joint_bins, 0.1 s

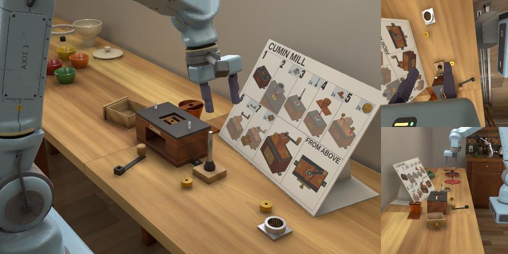R joints 1 7 -3 113 -36 68 -98, 451 -73 251, 3 -26 -96, -99 9 -6, 54. Torso joints 516. Base. Camera -148 -772 672, 55 70 -45, 79 -61 1

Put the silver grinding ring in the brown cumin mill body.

131 136 125 131 122 115 133 191 128 128 128 128
